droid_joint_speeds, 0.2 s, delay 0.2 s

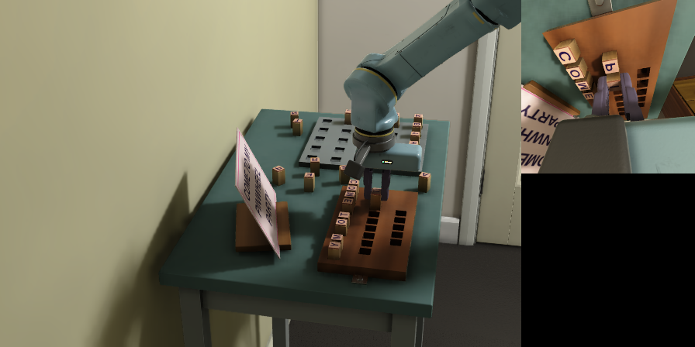R joints -46 43 -43 106 25 55 58, 539 146 867, 1 0 -100, -100 -2 -1, 16. Torso joints 469. Camera 405 1307 1516, 24 -85 -47, -97 -25 -4

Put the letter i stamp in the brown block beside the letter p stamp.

[0.01, 0.03, 0.02, -0.01, 0.03, -0.03, 0.00, 0.91, -0.001]
